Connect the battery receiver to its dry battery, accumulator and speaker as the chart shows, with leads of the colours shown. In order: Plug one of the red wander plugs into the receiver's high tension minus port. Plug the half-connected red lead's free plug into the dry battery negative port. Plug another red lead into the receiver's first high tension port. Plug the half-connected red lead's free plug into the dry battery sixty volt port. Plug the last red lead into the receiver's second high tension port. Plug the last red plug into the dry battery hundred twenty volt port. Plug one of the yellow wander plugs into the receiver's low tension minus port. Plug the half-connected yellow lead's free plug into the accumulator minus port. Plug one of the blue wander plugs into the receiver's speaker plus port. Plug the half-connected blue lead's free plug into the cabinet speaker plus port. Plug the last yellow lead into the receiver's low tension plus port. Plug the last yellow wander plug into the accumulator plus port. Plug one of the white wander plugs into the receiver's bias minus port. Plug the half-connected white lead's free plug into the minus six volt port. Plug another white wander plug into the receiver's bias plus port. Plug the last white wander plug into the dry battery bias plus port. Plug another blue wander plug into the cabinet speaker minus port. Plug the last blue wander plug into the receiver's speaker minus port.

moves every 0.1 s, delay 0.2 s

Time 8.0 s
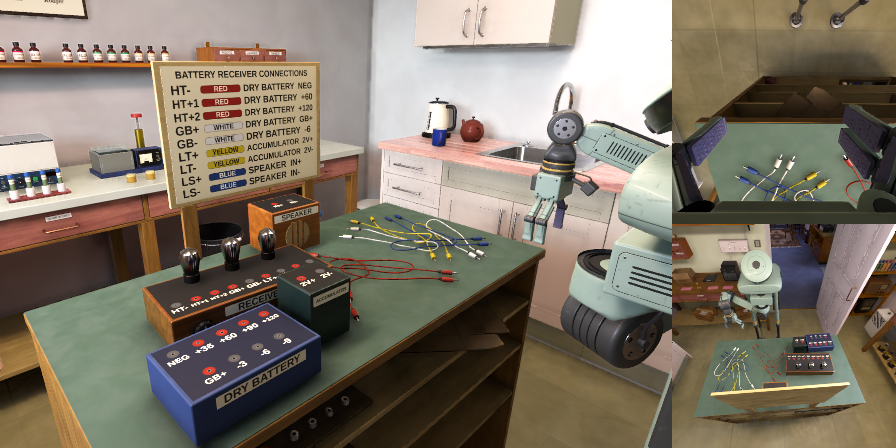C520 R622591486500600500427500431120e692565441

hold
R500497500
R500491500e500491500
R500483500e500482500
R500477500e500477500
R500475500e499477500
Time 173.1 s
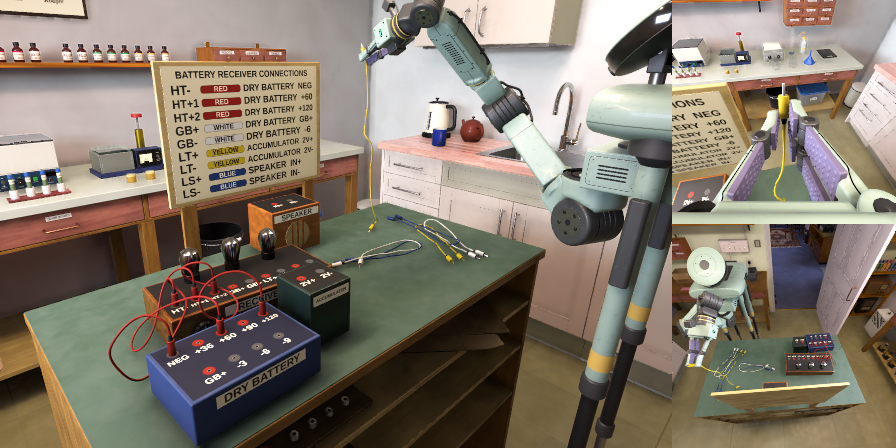C520 R522494571451542576584500554010e614527552

R516509482
R525514474499500501500
R528518467496501503500
R517523459488504509500e497506503
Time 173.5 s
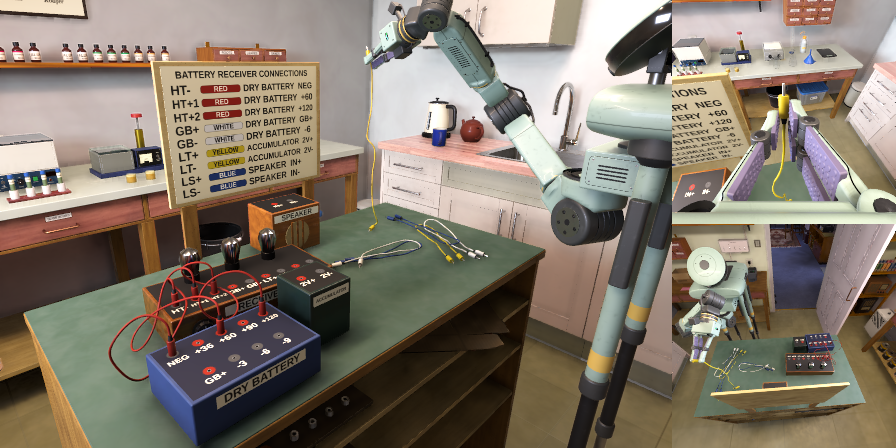C520 R528497563450541576584501555010e617529555

R501526452479507515500e489500495
R483529450475508518500e481497490
R472529451475508518500e472501488
R468529453475509517500e466507487
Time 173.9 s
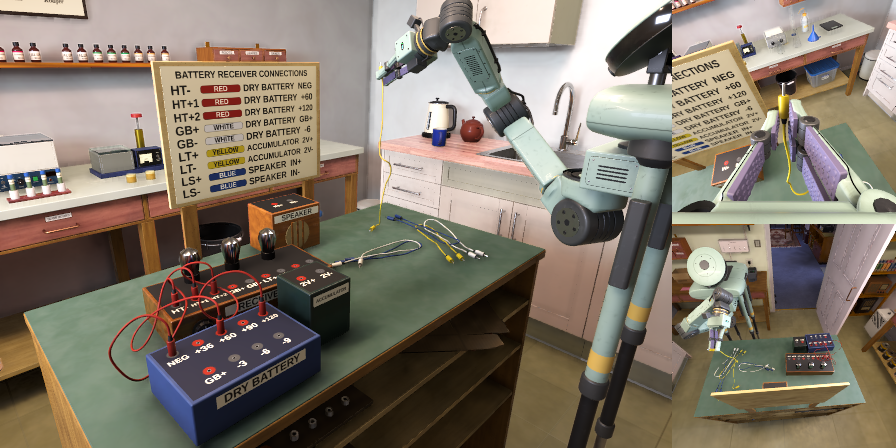C520 R528510541446551567584536540010e614530555

R467530454474509517500e463512487
R467531454474510517500e462517487
R467533454473511516500e462521486
R468533455473511515500
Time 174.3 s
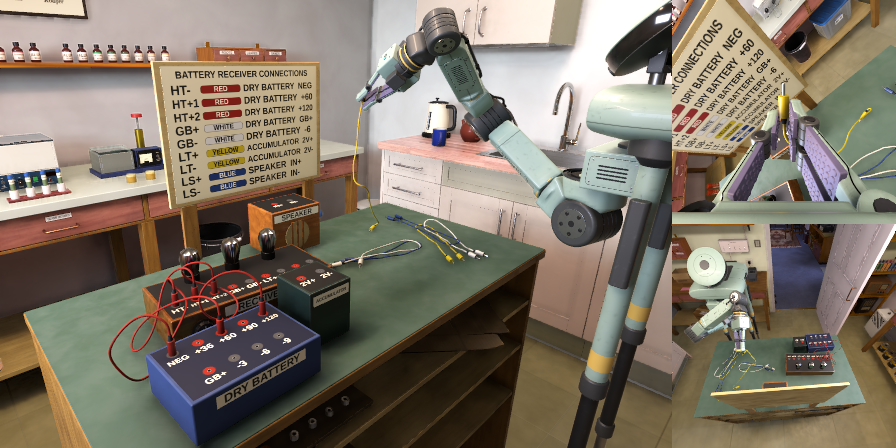C520 R515522523442559556576563513010e598535548

R469534455473511514500e470520486
R469535455473512514500e475517487
R469535457473512513500e474521486
R468537456472512512500e471528484
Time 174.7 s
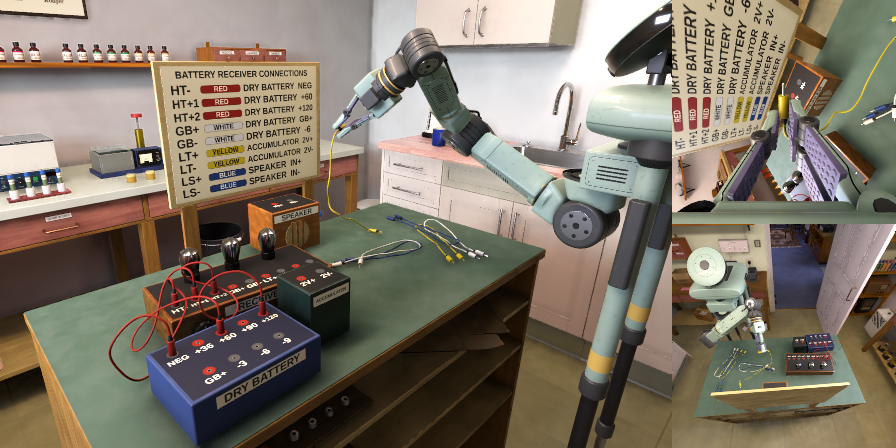C520 R502537503437566541560575472010e584543542

R469536457472512511500e477524485
R470536457472513510500e481520485
R470535458472513509500e480525484
R469536458472513508500e479532483
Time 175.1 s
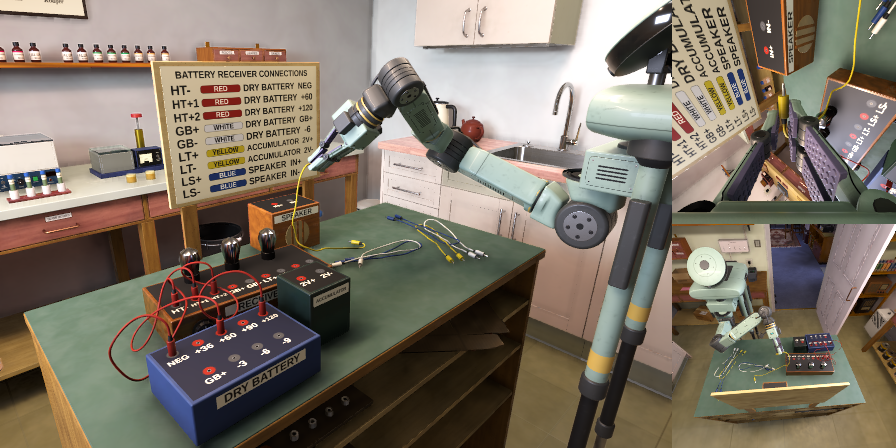C520 R486555481432569524536559428010e573554534

R469536458471513507500e479535480
R470535459471513506500e480536477
R471536460472513505507e485537480
R477538469476511504500
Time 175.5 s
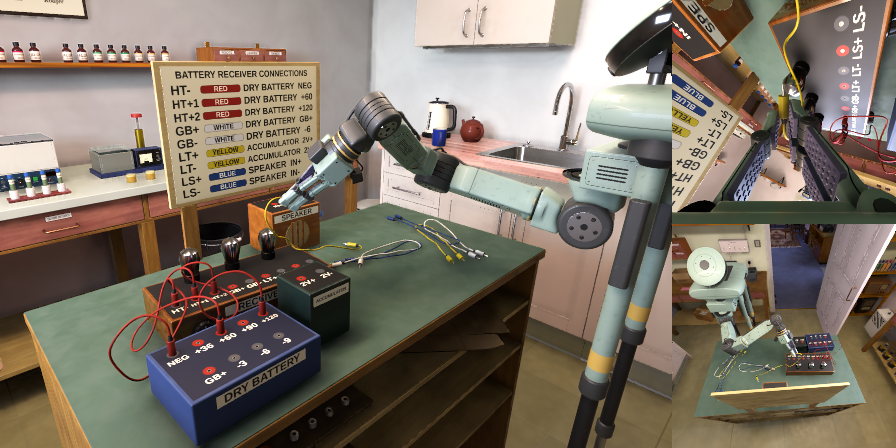C520 R475569465429570509517530406010e564568525

R485537481481508503500
R493530493488505502500
R498524499493503501500
R500513501
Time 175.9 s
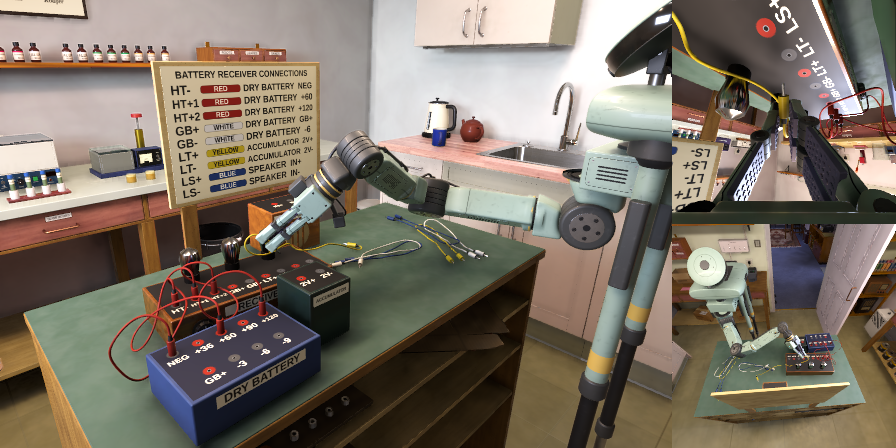C520 R468584455427569499504502400011e561582521

hold
R500500500
hold
R500500501500500501500
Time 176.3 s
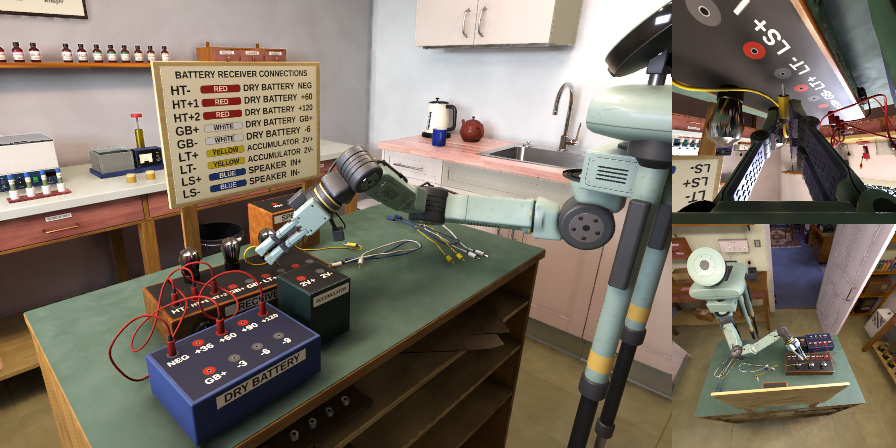C520 R468588455427568498503500400011e561585522

R501501501500500506500
R502503501501500510500
R503503500500499512500
R503502500500499512500e508512514
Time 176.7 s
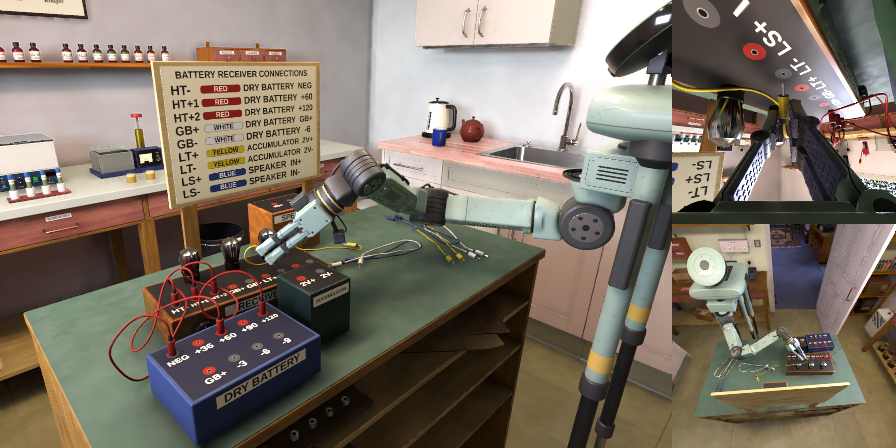C520 R468588455422562498503501400011e562588524

R503503500500500507500
R502504500
R502504500
R503504500
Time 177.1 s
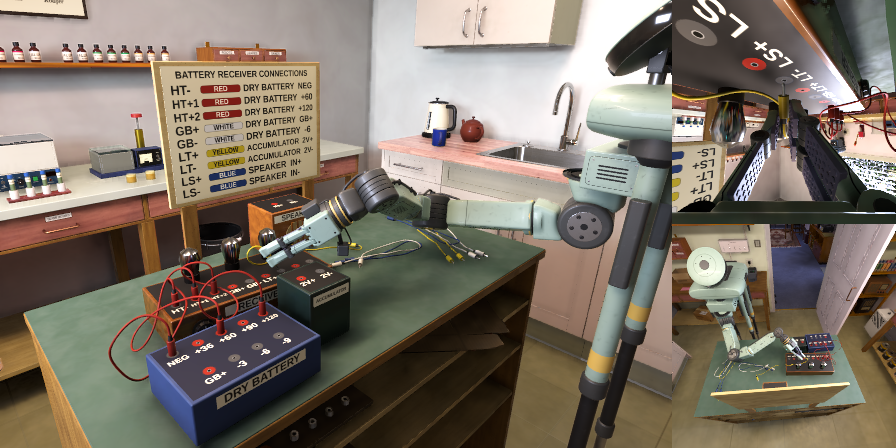C520 R469590455415553497503500400011e565592528

R502505500
R500505500
hold
hold
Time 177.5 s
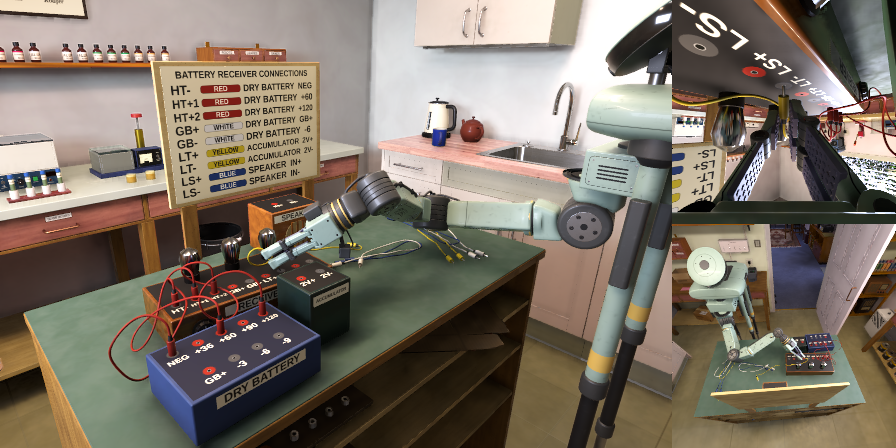C520 R470590455415553497503500400011e565593528

R502502501
R505501501500500499500
R506500501500500494500
R505500501501500489500
R504501501501500485505
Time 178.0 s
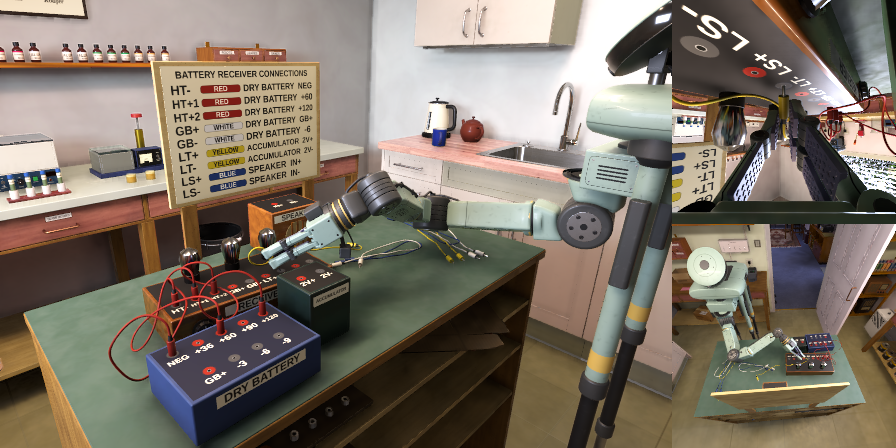C520 R471590455416555497503500400011e565592529

R504501501501500483500
R503501501501500482500
R502501501501500482500
R501501501501500481500
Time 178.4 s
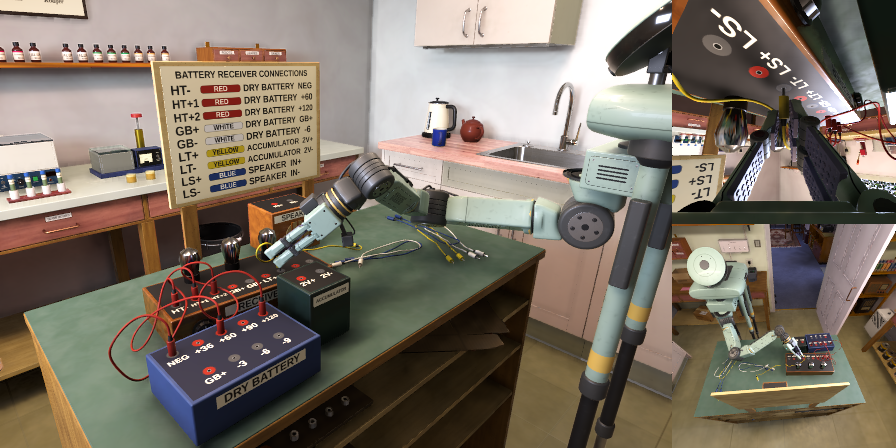C520 R472590455429570497504500400011e562586523

R500502501501500483490
R499506500501500489500
R499509500
R500508500e500498501
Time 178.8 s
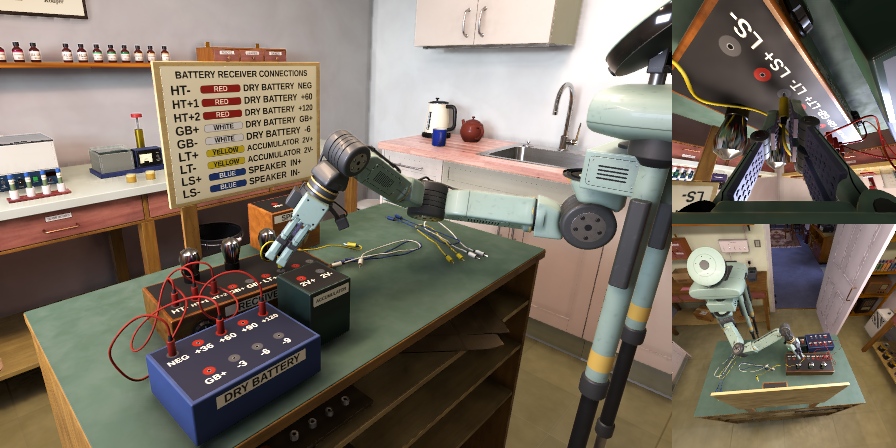C520 R472590456449586498504500400010e559579515

Re500500501
R500506501500500498500
hold
R500507500
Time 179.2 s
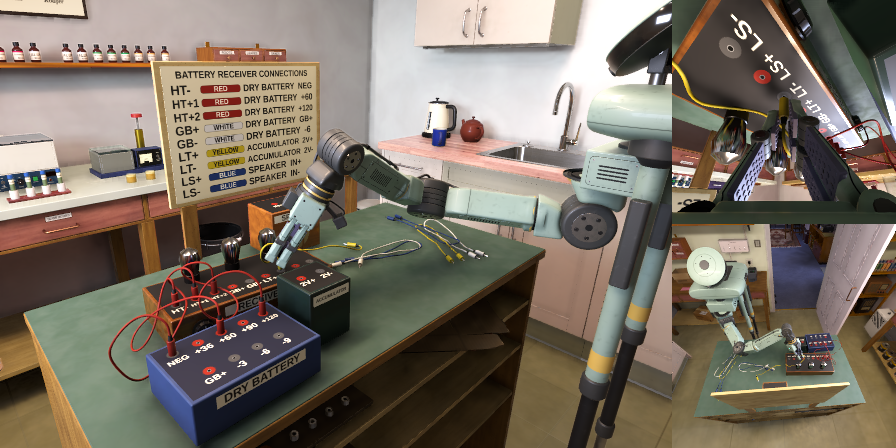C520 R472591455449586498504500400010e559579515

R500511500
R500516500501500498500
R499518500501500497500
R499517501
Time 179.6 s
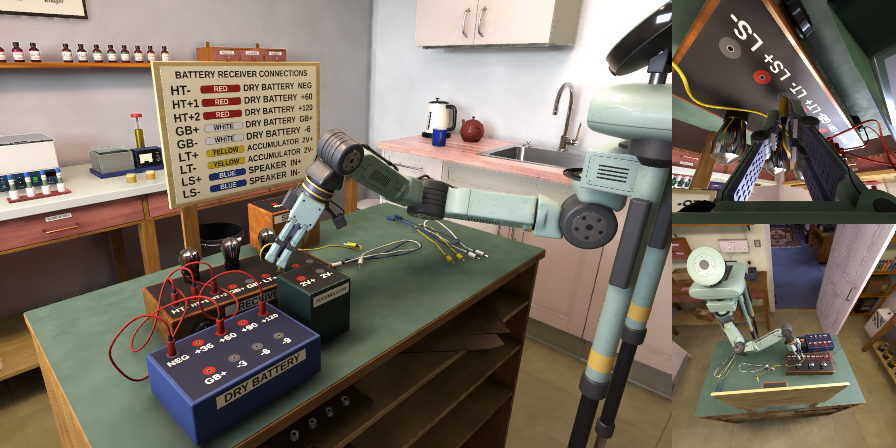C520 R472591455449586498504500400010e559580515

R499516501500500497500
hold
hold
R499510500
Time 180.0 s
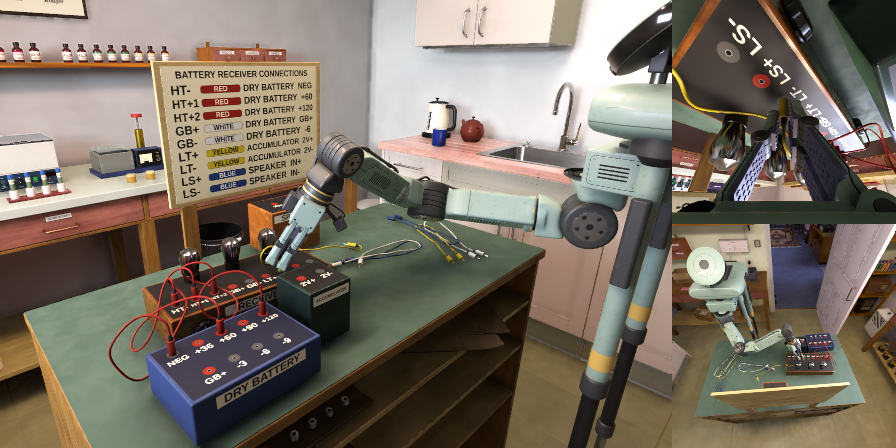C520 R472592455450586498504500400010e559580515

R499505500501500498505
R499501500500500499500
R499499501500500500500
hold
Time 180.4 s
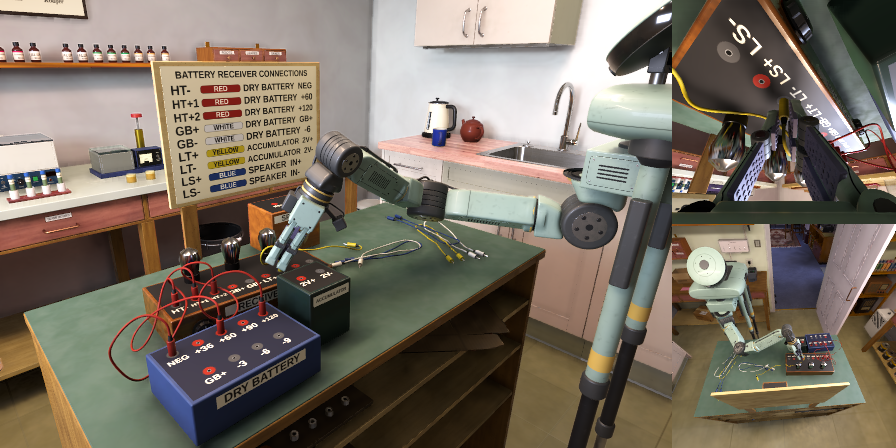C520 R472592455451587498503500400010e558580514

hold
R499498500500500501510
R499498500500500501508
hold
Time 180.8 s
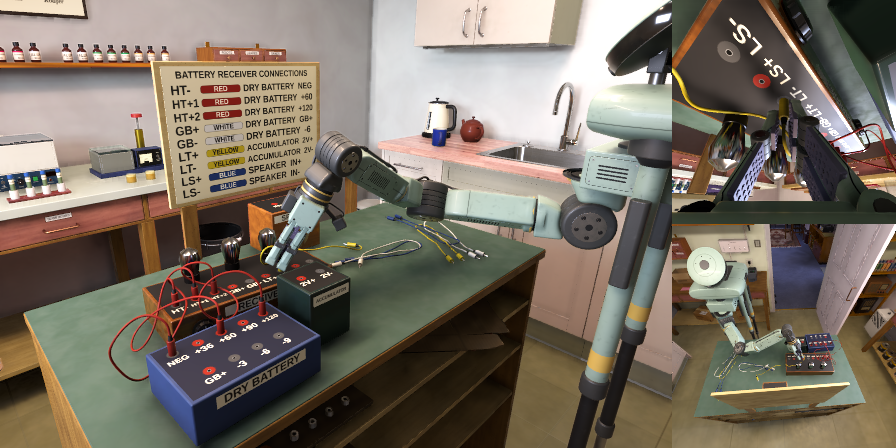C520 R472592455450587498504500400017e559580514

hold
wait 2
R508491501500500500506
R518481501e503489508
R528469501
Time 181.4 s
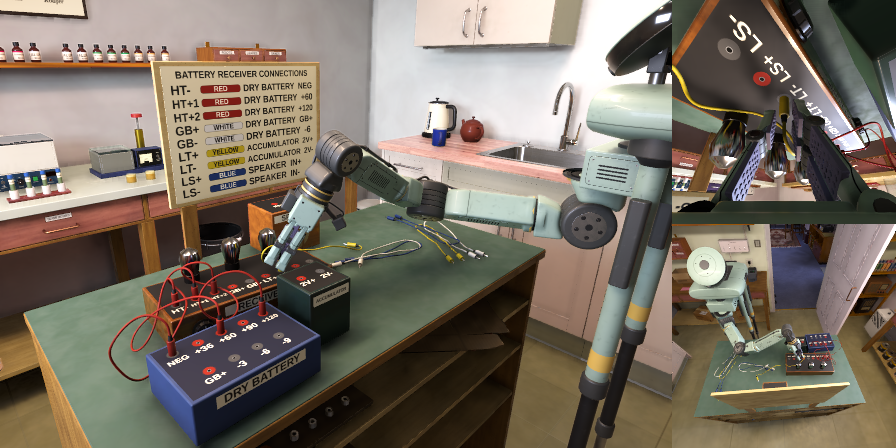C520 R473590456450587498504500400019e559579515

R532463501502497499500e507475512
R530461505508487497500e511458514
R525465511513476495500e517448517
R519480522516469493500e519460520
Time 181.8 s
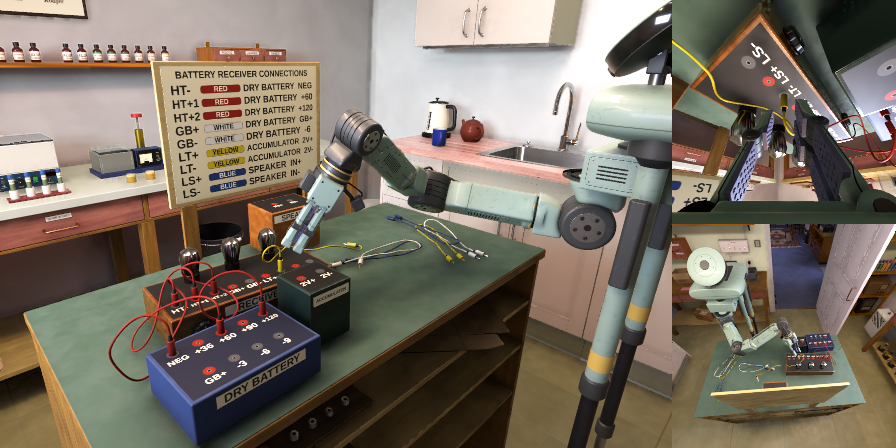C520 R486575457451587499512505401025e562567521

R515497532516467493500e516484523
R514509537515466493500e514500526
R514513538515465493500e518495528
R514516536514466493500e519496527
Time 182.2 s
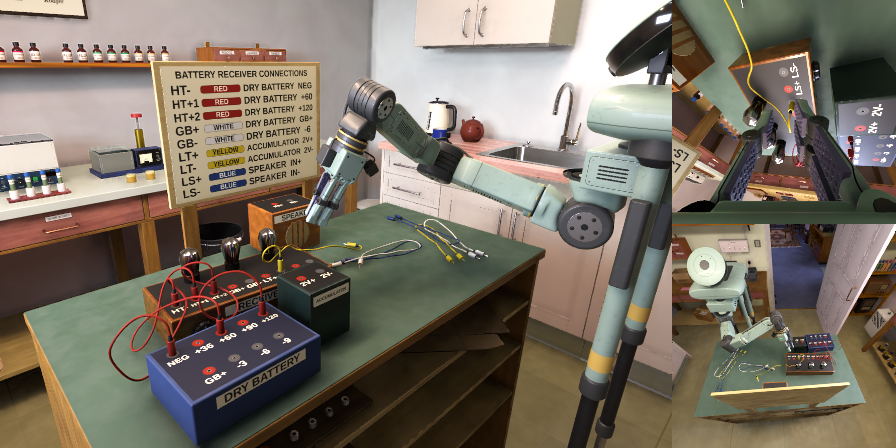C520 R493571467459591499552522418025e569558531

R514518536513465493500e516505525
R514520537512464493500e516507524
R513519536511465494500e519500523
R513518535510465494500e518502521
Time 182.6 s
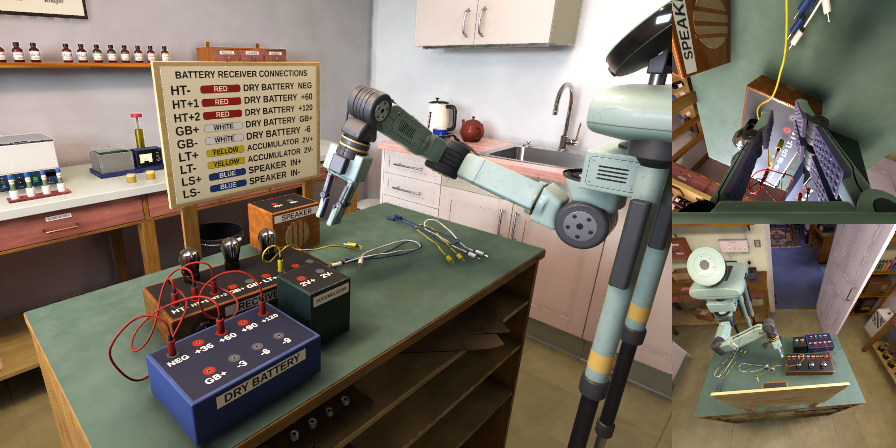C520 R499580485470596499591528468025e577559543

R513519535510464493500e516506519
R513520535509464493500e517501517
R514520536507464493500e518502517
R514519535506464493500e516508516
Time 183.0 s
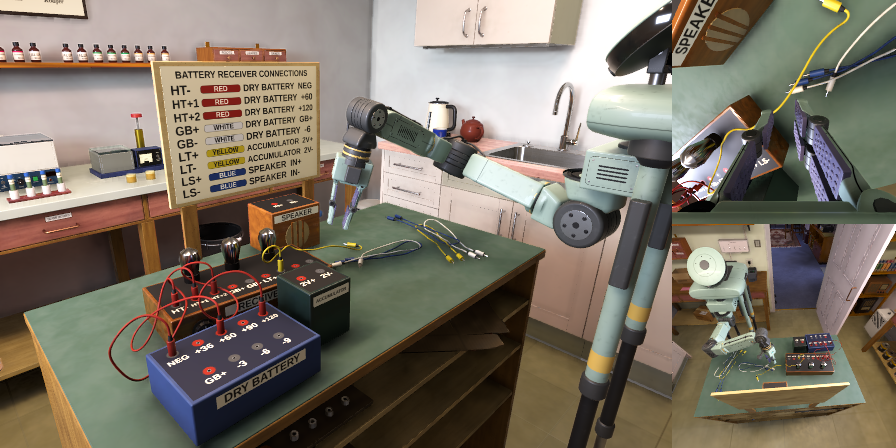C520 R505588501480598500595519524025e586559552

R513520535506463493500e519501515
R513521535505463494500e518501514
R513520534504464494500e513509512
R511521530502467494500e511509510
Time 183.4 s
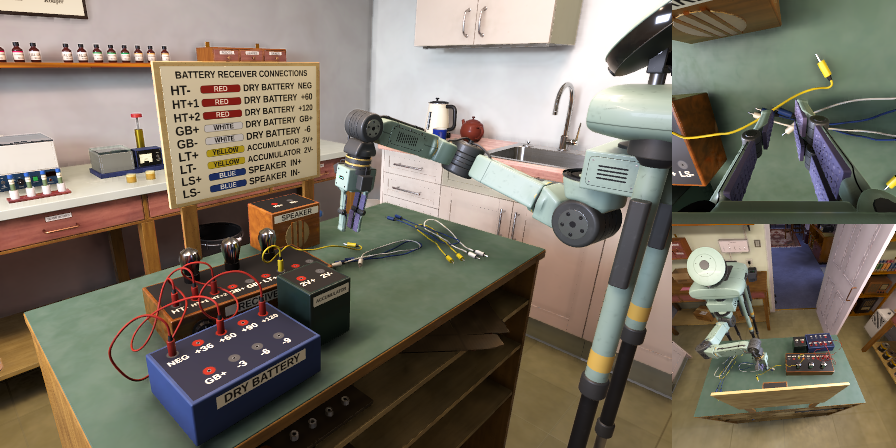C520 R511597517490600500570507571025e593561559

R508520524501472495500e511499507
R506518516501478496500e507499504
R504516509501485497500
R502510505501492498500
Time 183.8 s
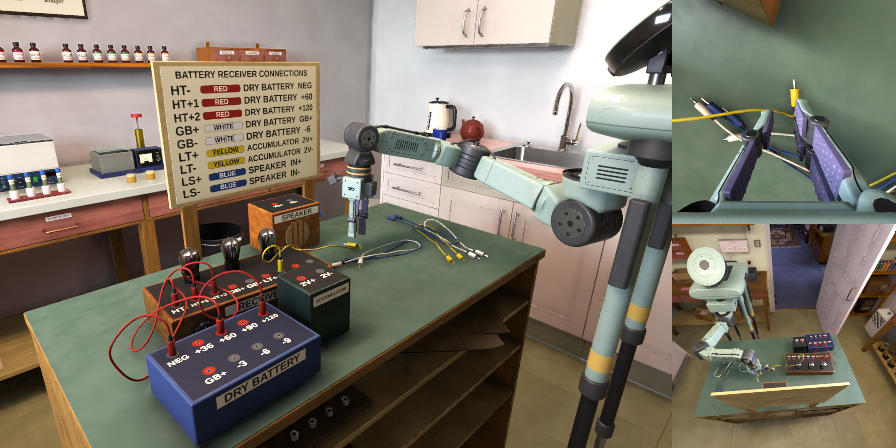C520 R515606527498600499534501594025e598563562

hold
R500500500
hold
R499501500500501500490
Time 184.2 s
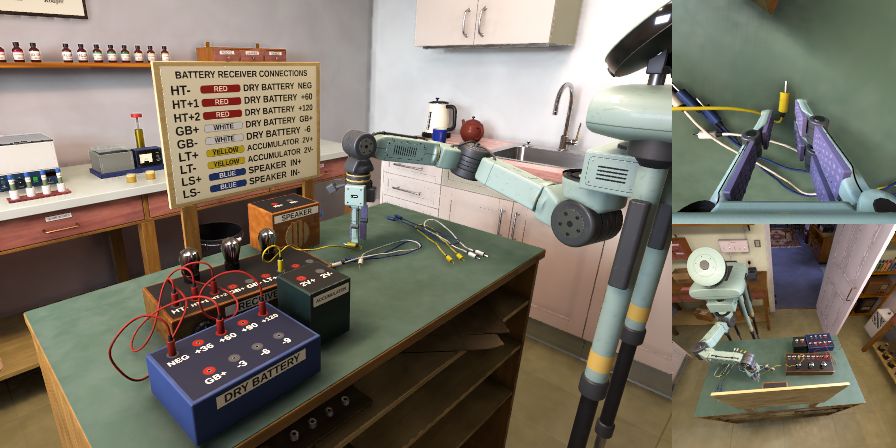C520 R516608529500600500527500596025e598564562

R498503500500505500500
R497507500500509501500
R498511500500508501500
R499511500
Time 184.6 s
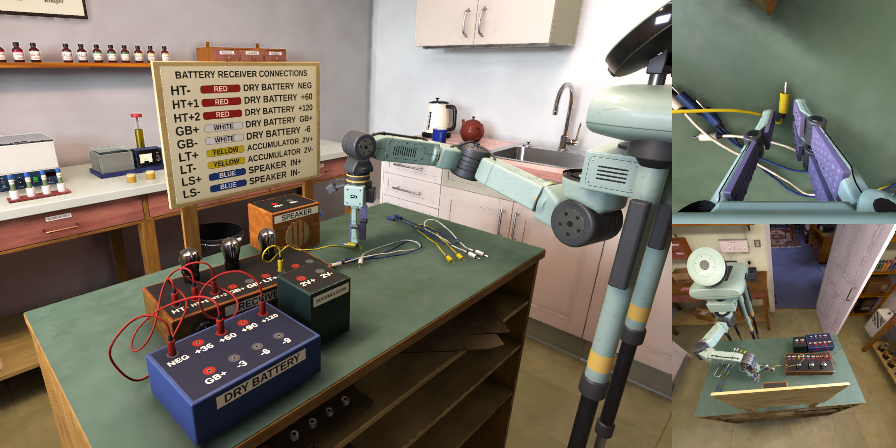C520 R515609529500600500532500595015e597565562

R500507500
R500504500
R502502500
R503501499
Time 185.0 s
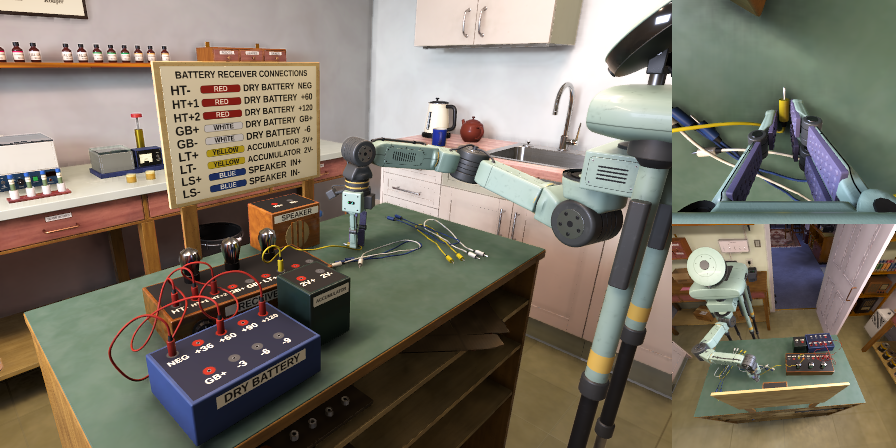C520 R515613529499600500537500593015e598567563

R502500499
hold
hold
R501500500500500500485
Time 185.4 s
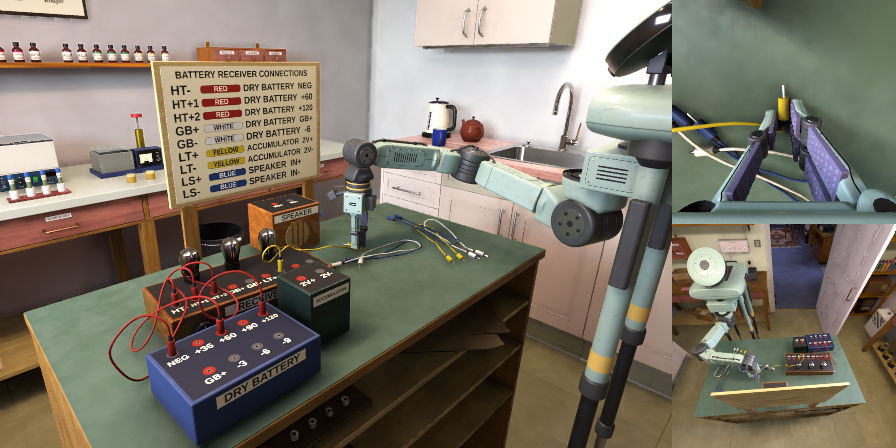C520 R515614528499600500536500593015e598567563

hold
R500501500
hold
hold
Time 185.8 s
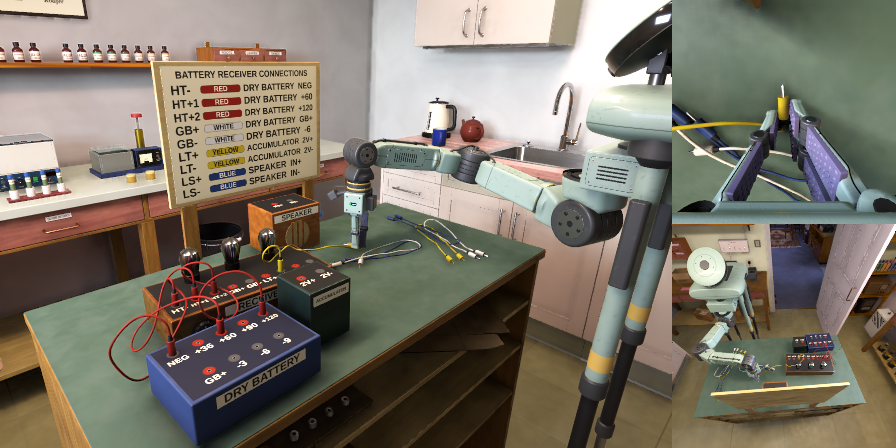C520 R516614528499600500536500593011e598567563

hold
hold
R501489497500502501500e501491499
R502476493500505504500e505485500
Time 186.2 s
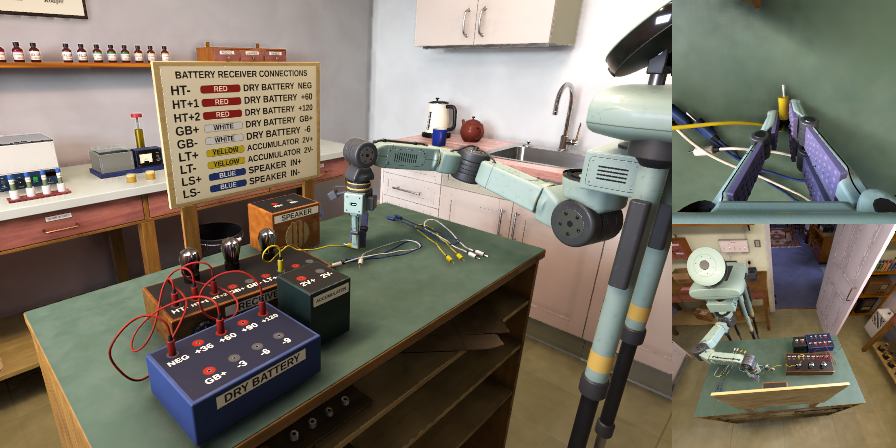C520 R516614528499600500536500593010e598567563

R506466482499512510500e514483504
R510463471498519515500e520481506
R513459462497524518500
R514456457495526520500
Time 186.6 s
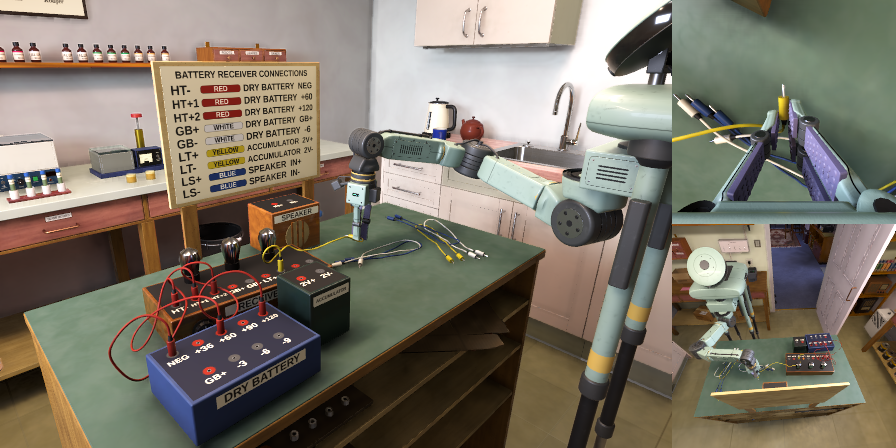C520 R518601521485599501552507585010e604560565

R513456456492526519500
R512455455489526518500
R510454456488526517500e495484491
R509452457487525516500e488486488
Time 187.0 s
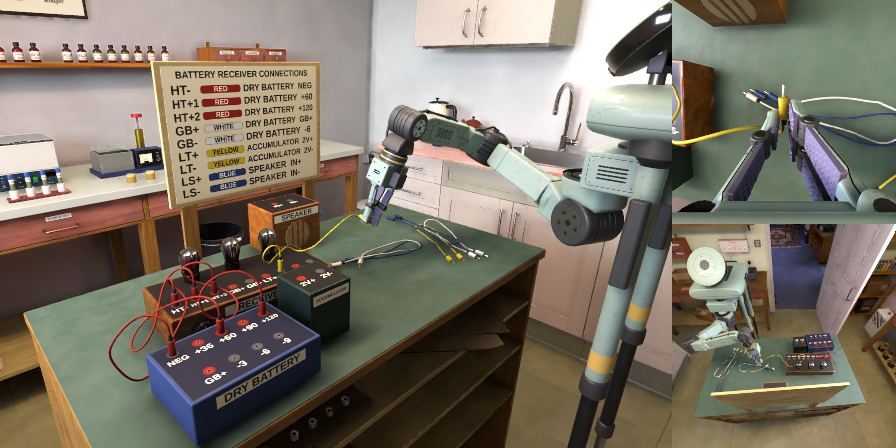C520 R523584504461592502573530562010e610550564

R507452458485524515500e480489485
R506451458483524514500e479485481
R505450460482523513500e475485476
R504448460482522512500e478478472
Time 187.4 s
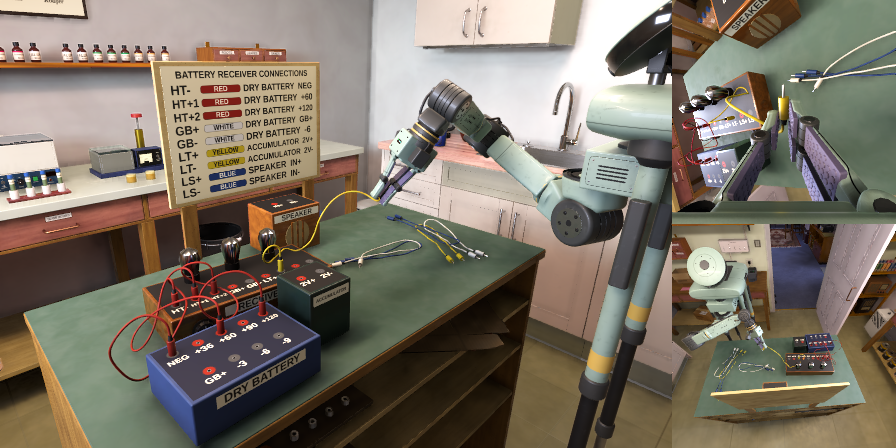C520 R527563486441581503579557524010e602544557

R502448461481521511500e480474468
R500449461480521510500e477478464
R496460456479520509500e474483459
R491472450478519508500e471487454
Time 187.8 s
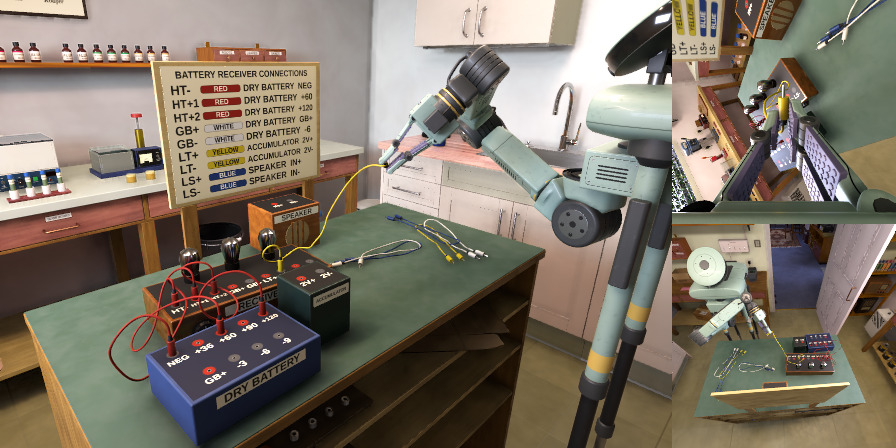C520 R529540468429570504568570480010e592534543

R484491446478519507500e467496453
R477510447477519505500e464509455
R472530459477518504500e468519468
R469545471478517503500
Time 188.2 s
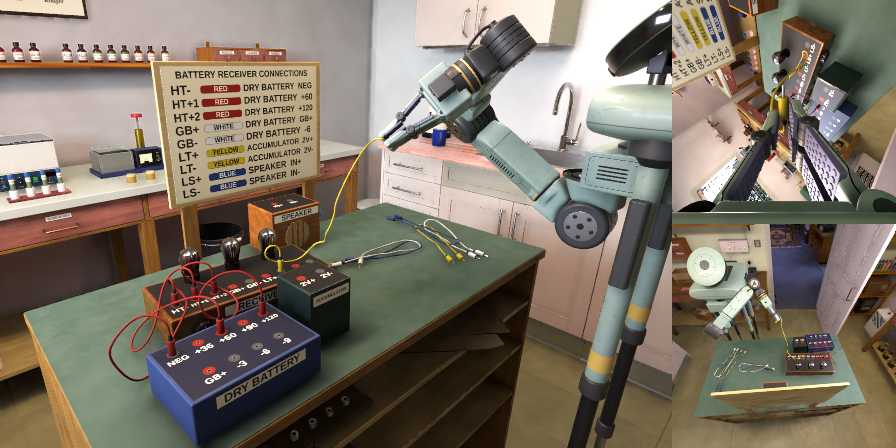C520 R524531446423563504549563440010e578532522

R465552480478517502500
R462553487477517500500
R459551494477516498500e481537496
R458548499479516498506e485535498
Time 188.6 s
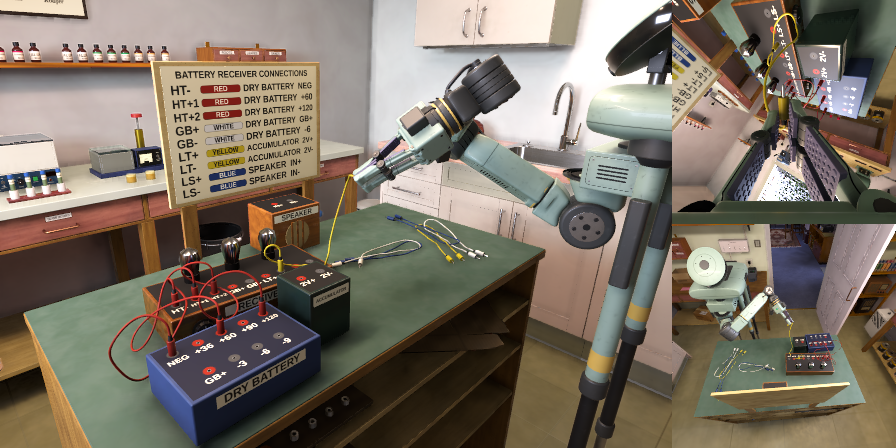C520 R510549433422562504526539412010e567544515

R463543502481515497500e488532499
R468539504484513497500
R479532504489509497500
R490526503493506498500
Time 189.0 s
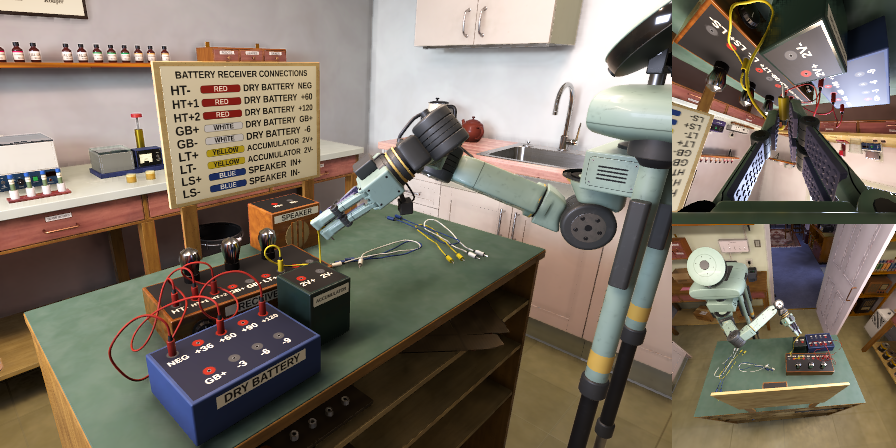C520 R493569432425566503504509400010e562558513

R497515503
hold
R500501501
hold
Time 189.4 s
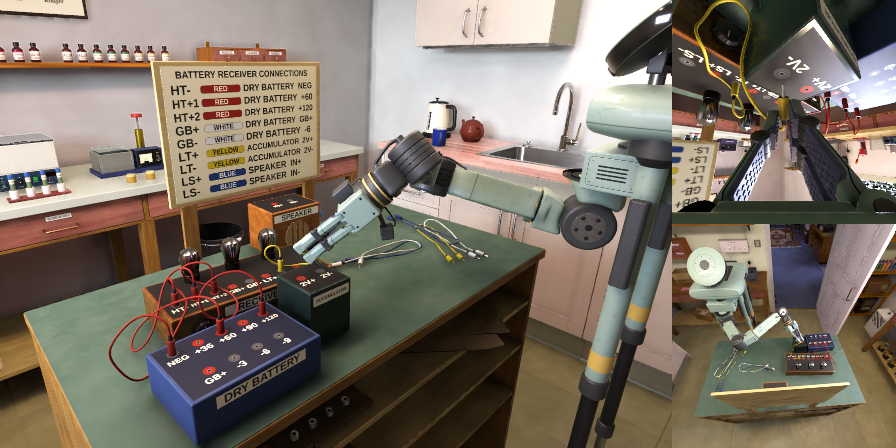C520 R489577433426568503496500400010e560563514

R500501500500500501500
R501501500500500508500
R503502500500500515500
R505503500500500519500e504503513
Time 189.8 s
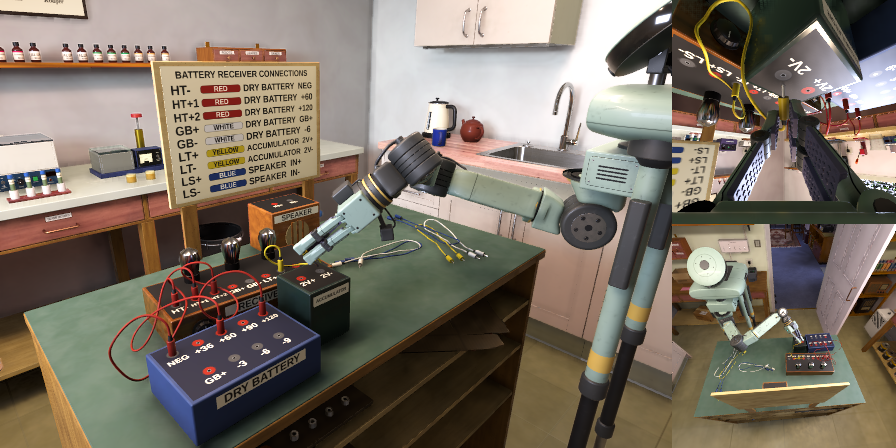C520 R489577433423564503496500400010e561564515

R506502500500500518500
R505503499501500511500
R502504500
R502504500500500500500
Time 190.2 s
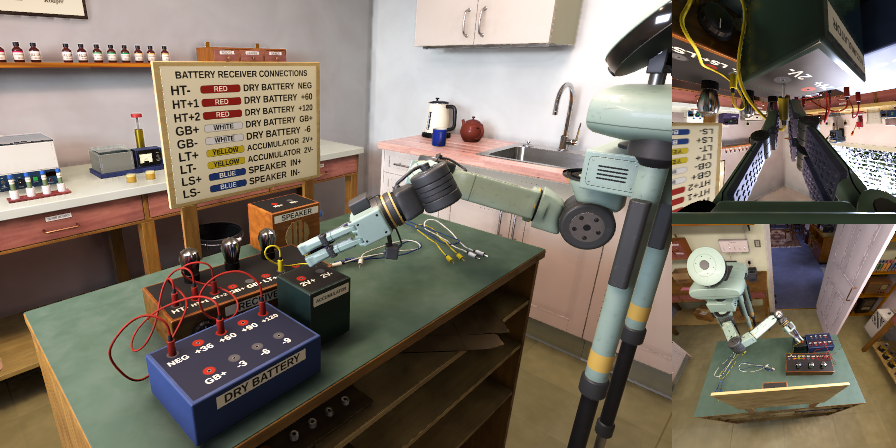C520 R491578433411545503497500400010e562565519

R503505500
R502506500
hold
R500507500
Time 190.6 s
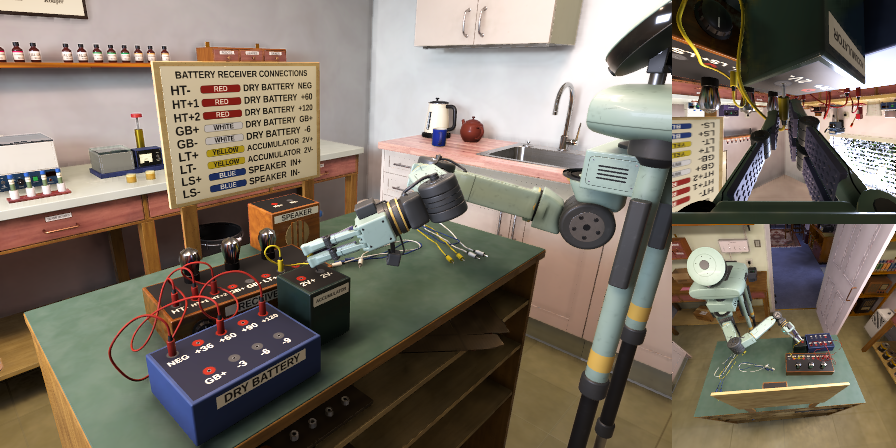C520 R492579433409542503496499400011e562566520

hold
hold
hold
R503506499
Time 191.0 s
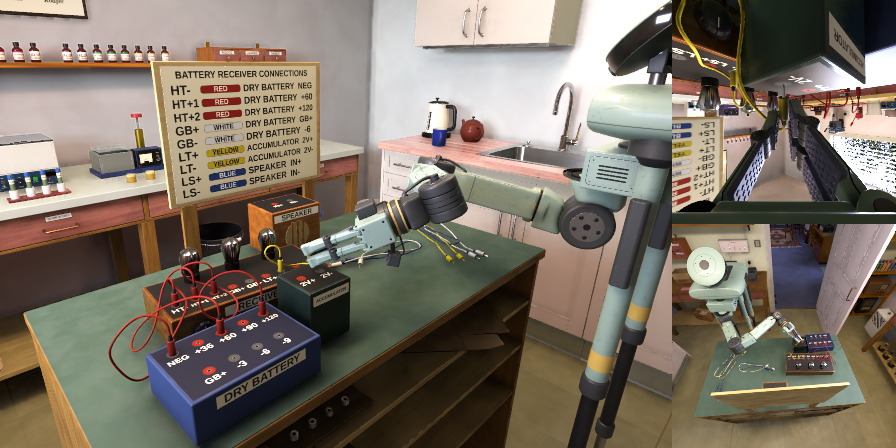C520 R492579433409542503496499400011e562566520

R504506499
hold
hold
hold
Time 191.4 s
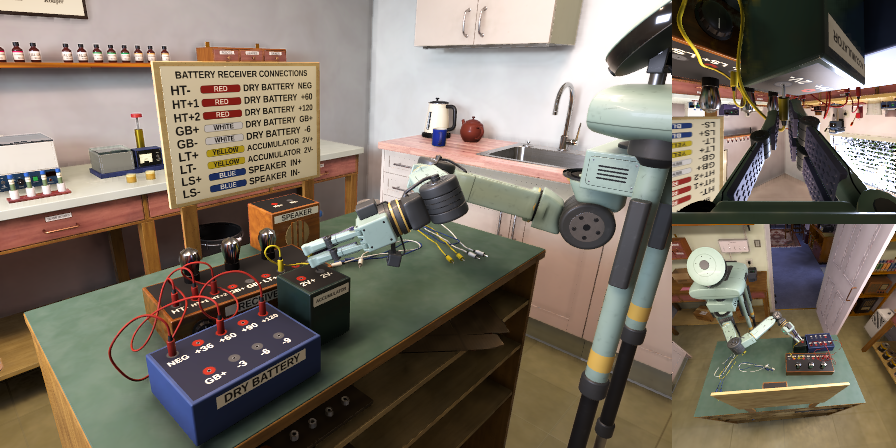C520 R492579433409542503496499400011e562566520

R499506499
R496506500
R497506500
R500505500
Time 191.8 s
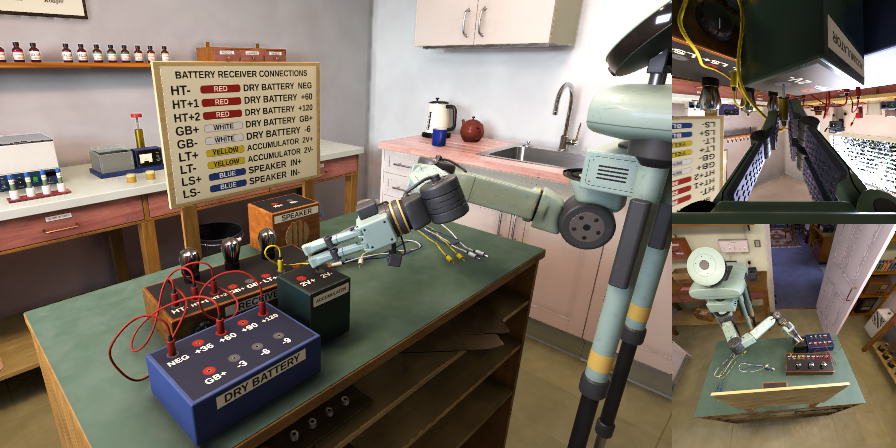C520 R492579433410543503496500400011e562566520

hold
hold
R503503500
R505502500500500497500
